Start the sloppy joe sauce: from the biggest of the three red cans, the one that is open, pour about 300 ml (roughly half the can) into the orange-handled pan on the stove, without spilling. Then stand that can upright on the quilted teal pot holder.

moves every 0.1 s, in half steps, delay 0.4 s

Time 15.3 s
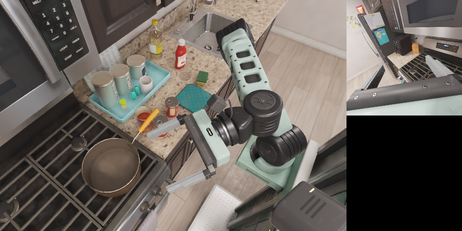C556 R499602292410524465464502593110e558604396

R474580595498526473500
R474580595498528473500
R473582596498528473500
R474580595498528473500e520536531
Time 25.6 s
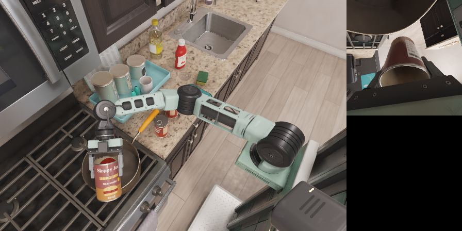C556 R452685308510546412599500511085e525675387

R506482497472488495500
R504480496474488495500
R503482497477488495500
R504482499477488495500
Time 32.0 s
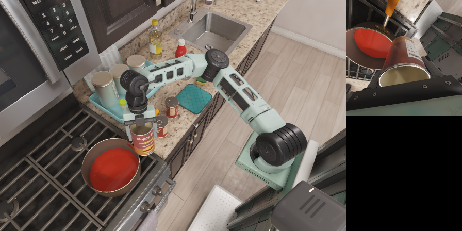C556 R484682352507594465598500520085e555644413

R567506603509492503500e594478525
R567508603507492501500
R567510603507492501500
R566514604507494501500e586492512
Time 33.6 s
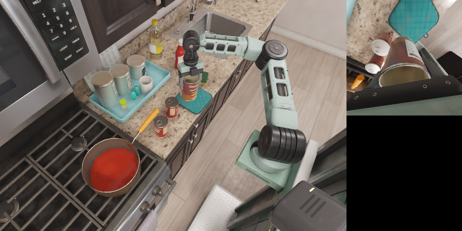C556 R534699433507598480594500535085e614645425

R514580522e503550503
R503568506
R500552500
R500536497
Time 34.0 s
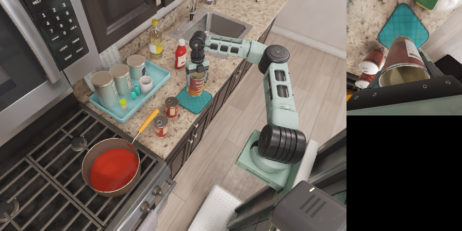C556 R543713449507598480594500535085e617653425

R500524497
R500512497
hold
hold
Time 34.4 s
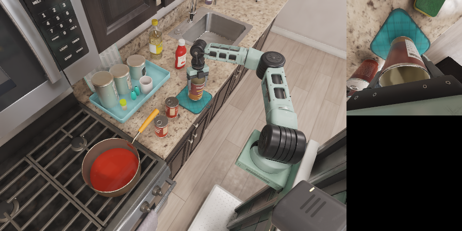C556 R544726451507598480594500535085e616659426

R500498494503500500525
hold
hold
hold
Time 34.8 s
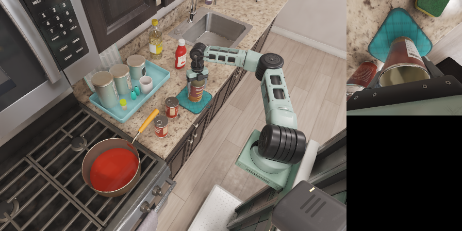C556 R544728451507598480594500535085e616660426

hold
R501498499
R501492499
R500480497
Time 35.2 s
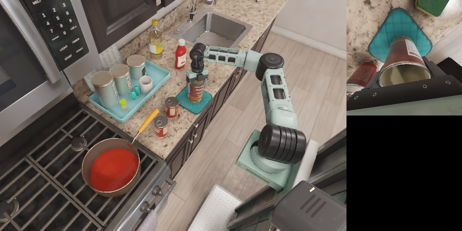C556 R544728451507598481594500535110e616660426

R500460497
R500438497e504476499
R501418496501500501500
R501402493506498503500
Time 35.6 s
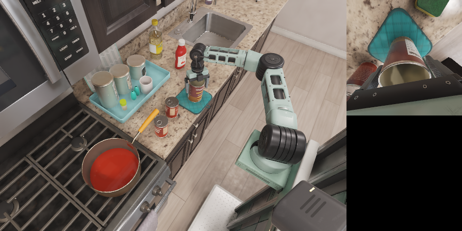C556 R545728451507598481594500535110e617659426

R504398487514496506500
R508404480523494511500
R512424476530494515500
R514438474534494517500e566462475
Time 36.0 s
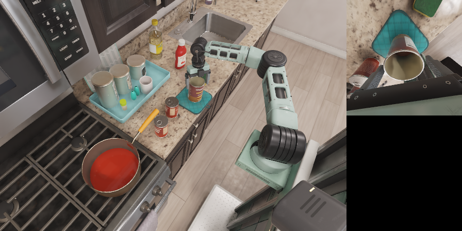C556 R545716451507598482594500535110e618652425

R511452474536492515500e563472475
R511458474536492515500
R511462474534492517500
R511464474534494517500
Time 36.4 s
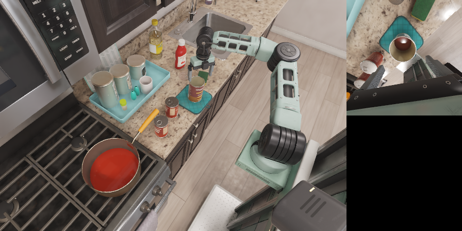C556 R546699448500600498592501538110e629642421

R511466474533494515500
R508470477527494512500
R507476482521494510500
R503482486516496507500
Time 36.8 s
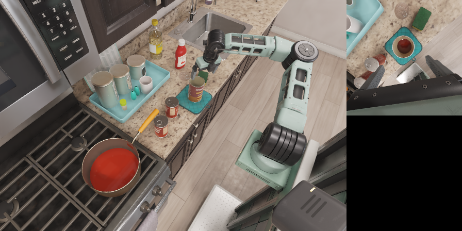C556 R548692444490598519590501543110e638638417

R501488490510498504500
R501494493
R503498497501500501500
hold
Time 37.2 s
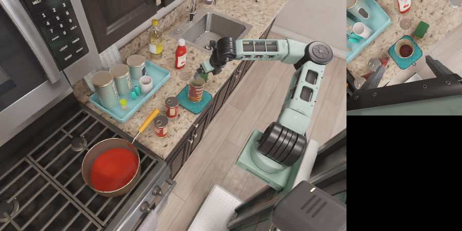C556 R550687440481591536589500546110e646635412

R500498497
hold
hold
hold
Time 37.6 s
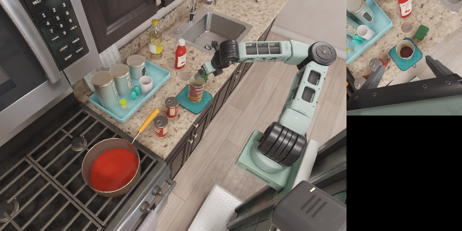C556 R550685439478589540588500547110e648635411

hold
hold
hold
hold
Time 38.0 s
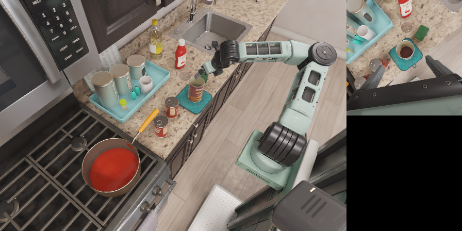C556 R550685439478589540588500547110e648635411

hold
hold
hold
hold
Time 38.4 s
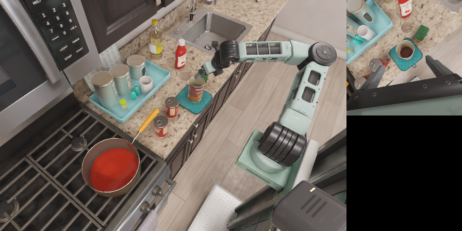C556 R550685439478589540588500547110e648635411

hold
hold
hold
hold
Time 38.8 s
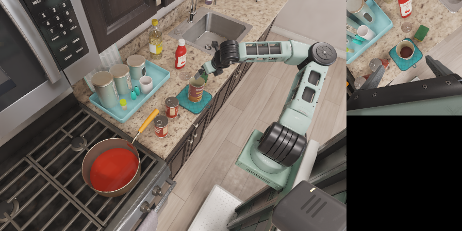C556 R550685439478589540588500547110e648635411

hold
hold
hold
hold
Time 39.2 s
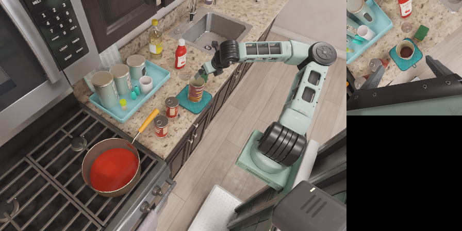C556 R550685439478589540588500547110e648635411

done
